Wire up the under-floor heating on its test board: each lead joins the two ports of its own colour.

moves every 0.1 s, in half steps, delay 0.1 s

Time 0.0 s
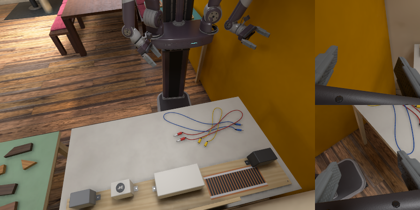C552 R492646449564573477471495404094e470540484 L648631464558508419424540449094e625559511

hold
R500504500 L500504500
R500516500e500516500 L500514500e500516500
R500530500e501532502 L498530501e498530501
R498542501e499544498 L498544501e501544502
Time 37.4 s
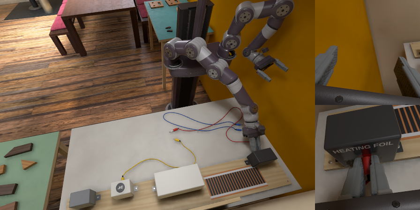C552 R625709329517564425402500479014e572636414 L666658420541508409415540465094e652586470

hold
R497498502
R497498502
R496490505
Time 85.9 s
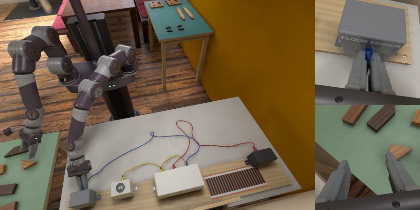C552 R326683320463571440415500553058e351590400 L398710285514567427402501482011e413631378

L503492478
L501494492496502501500
L498496504497502502500
L498496507
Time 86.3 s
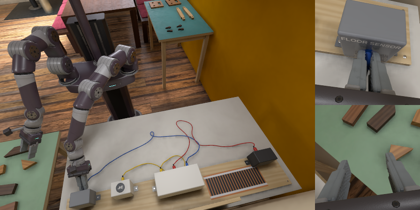C552 R326683320463571440415500553058e351590400 L398710285514567427402501482011e413631378

hold
hold
hold
L498496504500500500514
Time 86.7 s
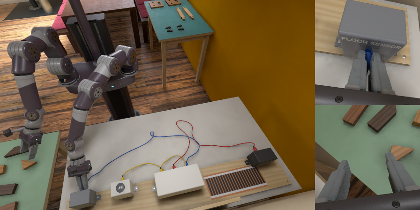C552 R326683319463571440415500553058e351590400 L398710285514566426402500482011e413630379

hold
hold
hold
L502496503
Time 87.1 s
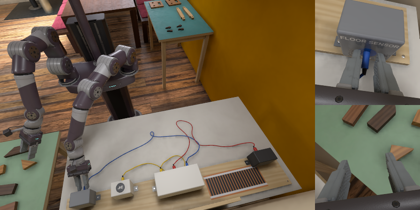C552 R326683319463571440415500553058e351590400 L398709285514566426402500482025e413630379

L502488509
L499478516500500500506
L497458525
L495442536500500500512
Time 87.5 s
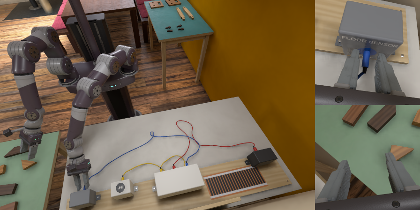C552 R326683319463571440415500553058e351590400 L398707286514566426402500482031e413627379

L492430549
L491426557500500500513
L490426560
L492432556502500499504
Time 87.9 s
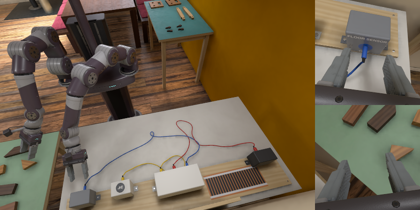C552 R326683319463571440415500553058e351590400 L396694295513566426402500482056e412610385

L494448545
L497466530
L499484516
hold
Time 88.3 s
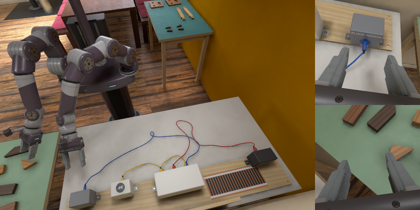C552 R326683319463571440415500553058e351590400 L394683305514566426402500482060e412598392

hold
hold
hold
hold
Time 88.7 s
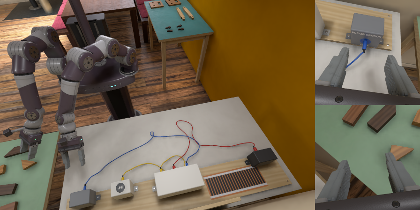C552 R326683319463571440415500553058e351590400 L394683305514566426402501482060e412598392

hold
hold
hold
hold
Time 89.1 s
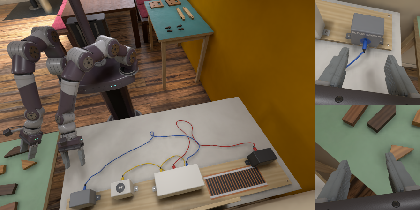C552 R326683319463571440415500553058e351590400 L394683305514566426402501482060e412598392

done
